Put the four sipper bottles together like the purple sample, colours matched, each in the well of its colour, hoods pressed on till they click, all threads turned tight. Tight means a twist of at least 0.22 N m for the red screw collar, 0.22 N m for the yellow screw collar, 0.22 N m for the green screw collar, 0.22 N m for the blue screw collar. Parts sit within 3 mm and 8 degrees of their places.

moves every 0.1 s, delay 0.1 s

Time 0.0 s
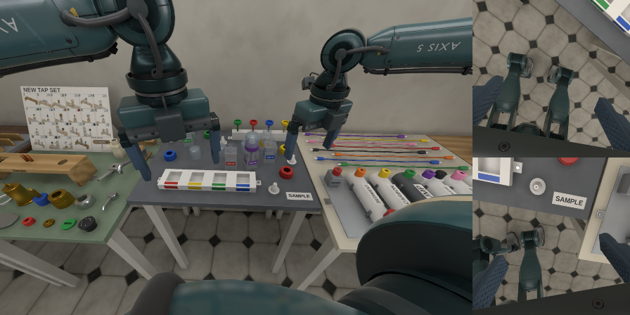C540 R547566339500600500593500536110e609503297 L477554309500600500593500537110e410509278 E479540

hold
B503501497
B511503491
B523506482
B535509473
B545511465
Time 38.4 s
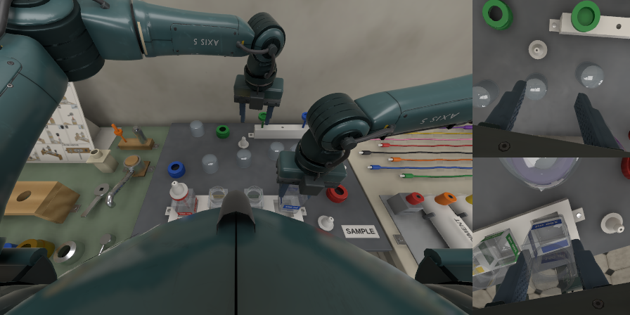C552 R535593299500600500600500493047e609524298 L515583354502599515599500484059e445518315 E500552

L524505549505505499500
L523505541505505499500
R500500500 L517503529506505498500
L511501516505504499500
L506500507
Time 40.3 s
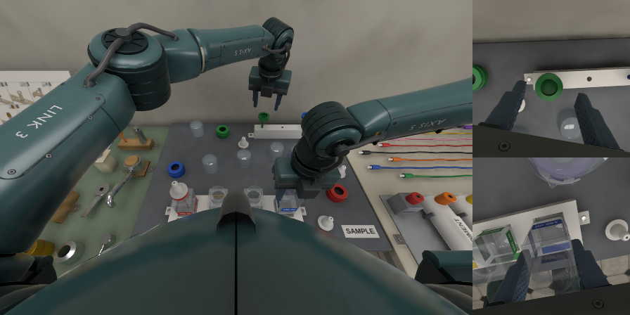C552 R534597298500600500600500500047e608526300 L525588376506597523597500475059e466529314 E500552

R500513500 L500524501
R500512500 L500516500500500499500
R500510500 L500508500
R499507500
hold
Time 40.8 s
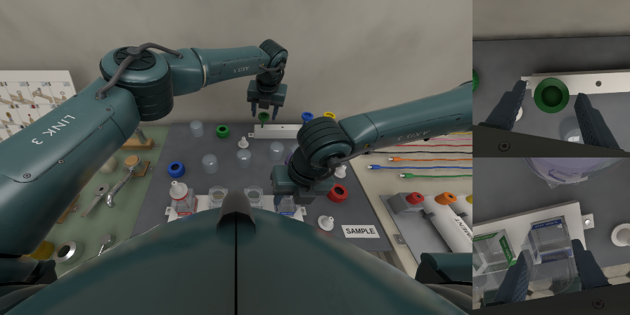C552 R534603298500600500600500500047e607528301 L525597376507597523597500475059e466534315 E500552

hold
hold
R501500500500500500512 L500500500500500500472
hold
R500500500
hold
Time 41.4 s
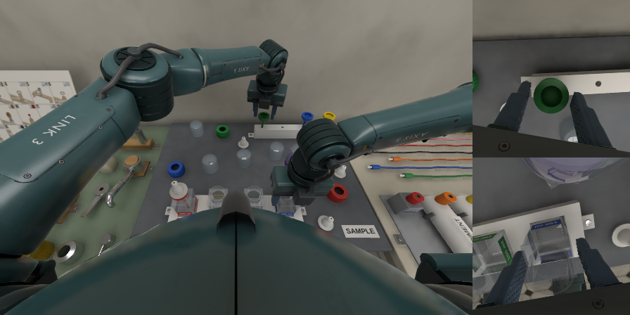C552 R534603298500600500600500500059e607529301 L525597376507597523597500475044e466534315 E500552

hold
hold
R500495500 L500495500
R500486500 L500485500
R500473500 L500471499500500500504
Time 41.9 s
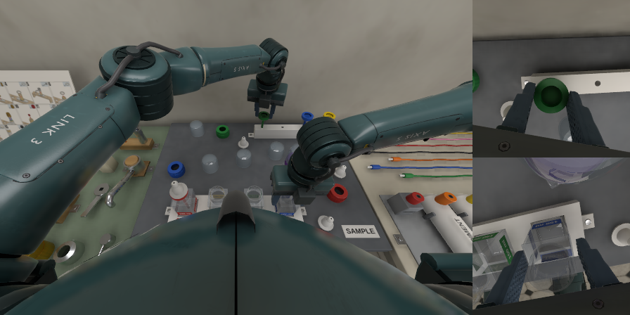C552 R534602298500600500600500500059e607528301 L525596376506597523597500475038e466534314 E500552

R500461500 L499459498
R506462501500502499486 L498457491500498500500
R516473502500507499500 L496464478500496500500
R529487505500511500500e528497471 L494472465500495500500
R540498509500511500500e536506461 L492478456500495500500e469469498
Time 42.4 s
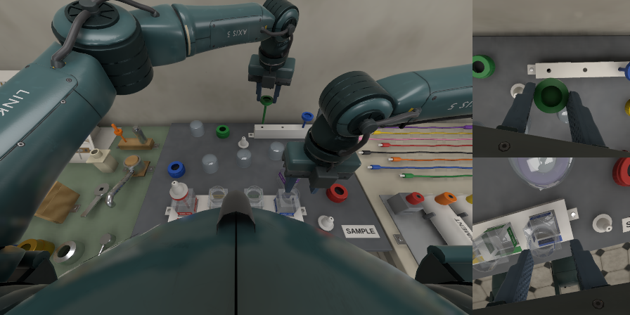C552 R539585299500600500600500493045e612521295 L524576370506597524598500478038e461522314 E500552

R547506513500510500500e535515457 L491482450499495500500
R549511518500509500500e532518456 L490485448499496501500
R547514522500509500500 L490487447499496501500
R545516525500509499500 L490489447499496500500
R542518529500509499500 L490490447499496500500
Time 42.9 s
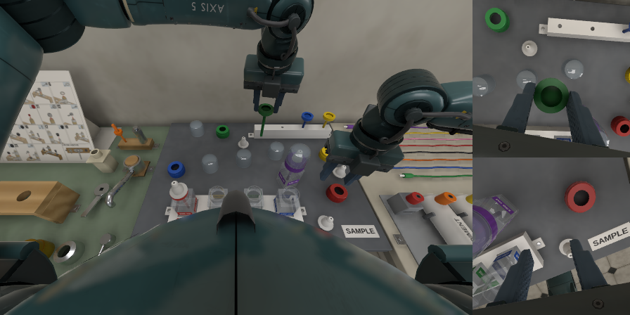C552 R563590308499600500597501475045e629527274 L519567343503597525599500486038e446508312 E500552

R540518533500508499500 L490491446499496500500
R537519535500509500500 L491493446499496500500
R534519537501510500500 L491494446499496500500
R527516534501511499500 L491497447499496500500e498483490
R517511525500510499500 L491500449499496500500
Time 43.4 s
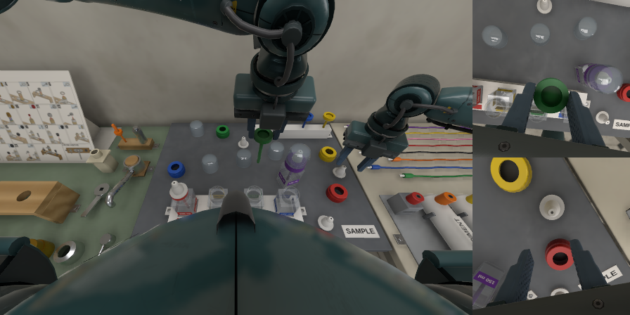C552 R584600326500600500591500459045e632532268 L514563314502597525600500493038e440499308 E500552

R508506515500508500500 L493506458499495500500
R503503507501504500500 L496516473499495500500
L498529486
L499542495500499500500
L500543499
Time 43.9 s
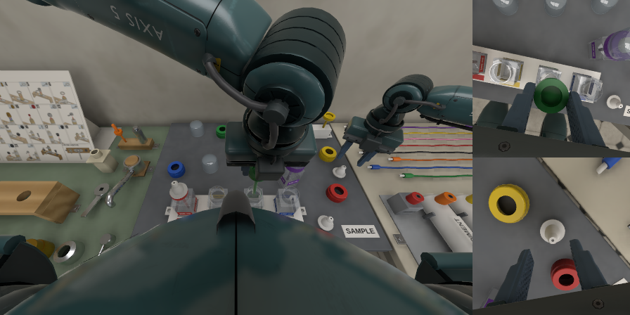C552 R587602331500600500587500450045e630533271 L511572299500597524600500500038e443495306 E500552

L501534500
L501521500e508506503
L500509500
hold
hold
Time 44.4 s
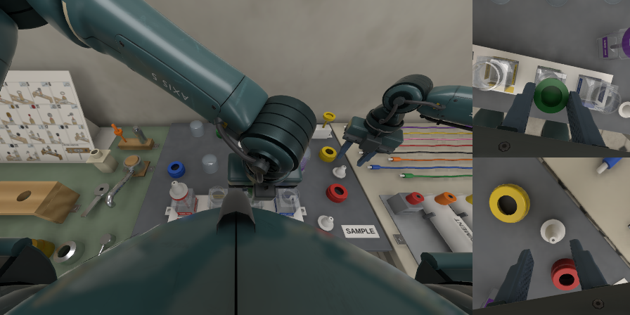C552 R587602331500600500587500450045e630533271 L512585298500597524600500500038e448501309 E500552

hold
hold
R501506498 L500504500
R501514498 L500510500
R501525498e498502504 L501516500
R500531499 L501517500
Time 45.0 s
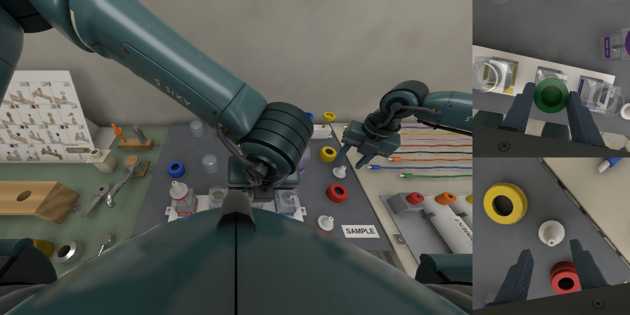C552 R588606331500600500587500450045e630534271 L512587299500597524600500500038e448502309 E500552

R500527500 L500514500
R501519500 L500509500
R500509500
hold
hold
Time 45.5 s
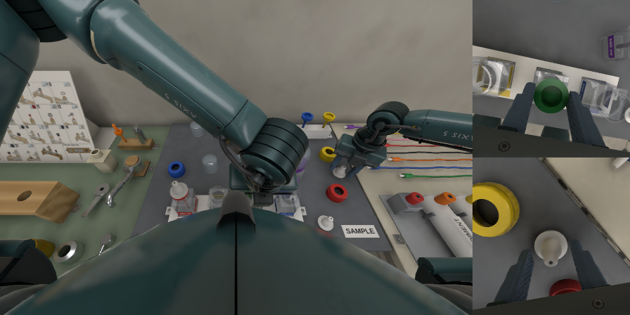C551 R588617331500600500587500450045e629536274 L512591299500597525600500500038e450504311 E500552

hold
L500500500500500500500
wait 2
R500500500
R500500500500500500471 L500500500500500500514
hold
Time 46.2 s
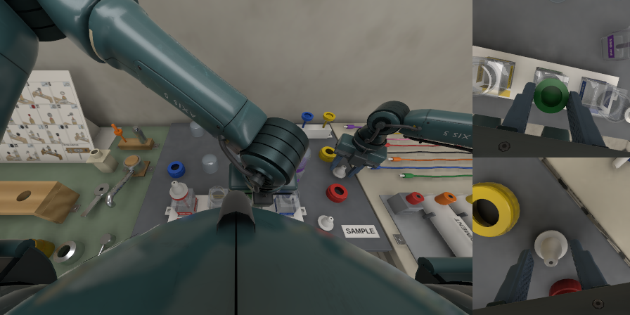C552 R588616331500600500587500450045e629536274 L512591299500597525600500500038e450504310 E500552

hold
hold
hold
hold
R500497500 L500498500
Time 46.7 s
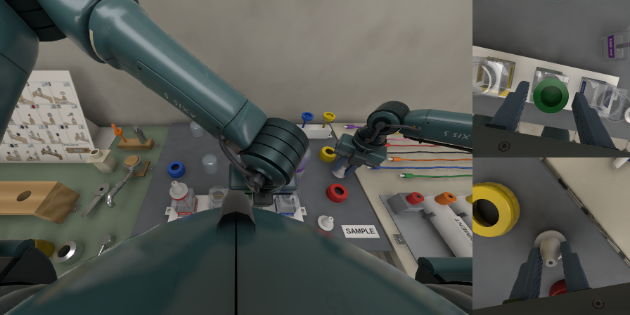C552 R588616331500600500587500450023e629536274 L512591299500597525600500500052e450504310 E500552

R500489500500499500500 L500492500499500500500
R497477497500497500504 L499485502498498500522
R491466491500495500500 L497480508497495500500
R483461485500493500500 L493482517497493500500
R475464480500492500500 L490491531496491500500
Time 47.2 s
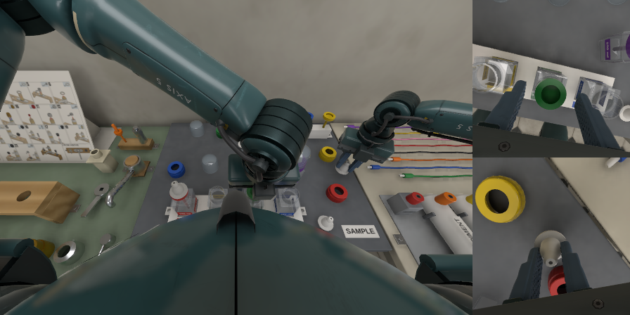C552 R586608329500600500589500454024e630534271 L511585300500597522600500504064e446502310 E500552

R468470475499492500500 L487501542496491500500
R464475473499493500500 L485508548496492500500
R461479474499493500500e494488513 L484511550497493500500
R458482475500493500500e489485520 L485513550497493499500
R456485476499493500500 L485515550498493499500
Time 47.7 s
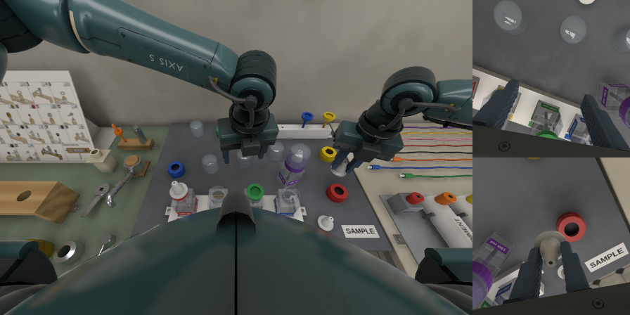C552 R569592316500600500594500467024e630529273 L504586321497599515598500519074e435508312 E500552

R455488478499494500500 L485516549498494499500
R453489480500494501500 L485515549498494499500e497515504
R452491483500494501500 L485516549497494499500
R451492485499493501500e460484539 L486517548497493499500
R450493487499493500500e455484539 L486518548498493499500
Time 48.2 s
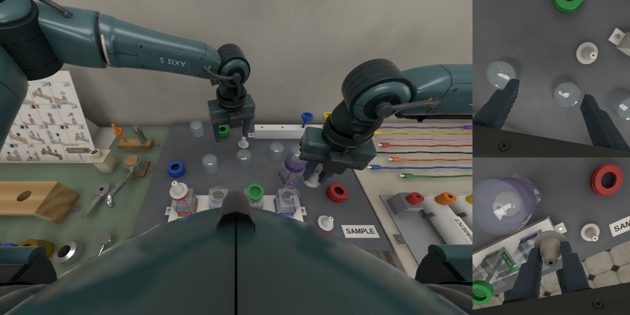C552 R544585305501600501598500478024e617522290 L496594348497600509595500530074e432518314 E500552

R450494490500493500500e452485535 L486518548498493499500
R449495492500492501500 L487518547497492498500
R454496495500491501500 L489516541496491498500
R467498497500490501500 L492512529497491498500
R480499499500492501500 L497507516498492498500
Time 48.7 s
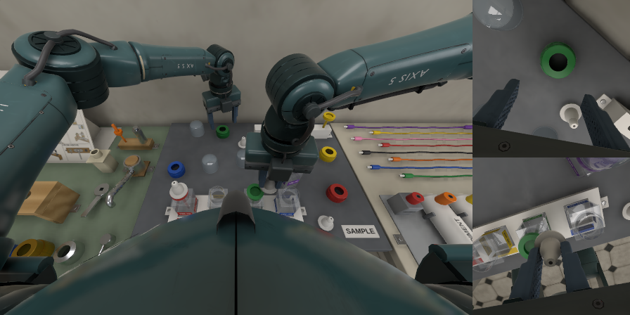C552 R518582299501600500600499493024e591515308 L488604373499600502590500544074e441531317 E500552

R492500499 L500502507499496499500
R498500500500499500500
hold
hold
R501505499 L500506501
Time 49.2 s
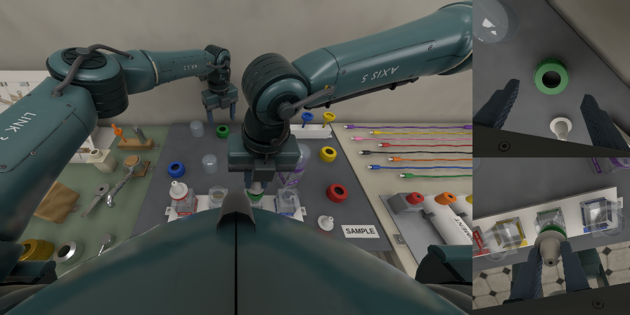C552 R512581299500600500600500500024e585515310 L487605377500600500587500550074e445535318 E500552

R502510498 L500514501
R502511499 L500525501
R501509500 L500531501
R500507500 L500527500
R500505500 L500518500
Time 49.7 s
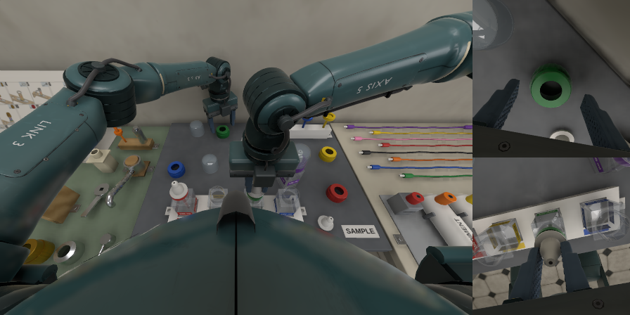C552 R513585299500600500600500500024e586517311 L487615378500600500587500550074e447541317 E500552

L500509500
hold
hold
hold
R500502500500500500514 L500499500500500500471
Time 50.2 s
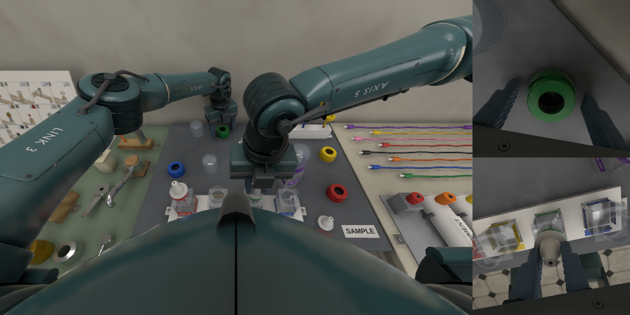C552 R513586299500600500600500500024e585518311 L487620378500600500587500550074e448544317 E500552

hold
hold
hold
hold
hold
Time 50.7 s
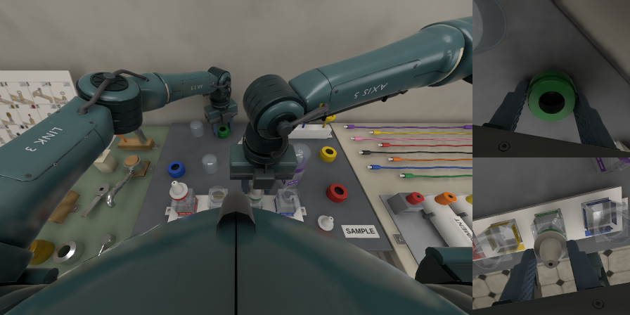C552 R513587299500600500600500500038e585518311 L487620378500600500587500550054e448544317 E500552

R500494500
R500485500
R502476501500501500500e504483493 L500495500500499500500
R504469503500503500500e508481491 L500485499
R511470510500506500523 L500474490500498500500
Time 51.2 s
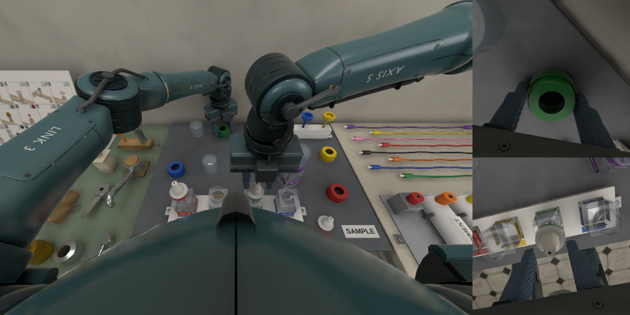C552 R513579299500600500600500499038e586514310 L487618378500600500586500551053e448543317 E500552

R522480519500508500500 L499467476500496500500
R531491527500508500500 L500466464500495500500
R536497533500508500500 L501467457499496500500
R538501537500507499500 L503469453499496500500e473467492
R537503540500507499500 L505470451499496500500
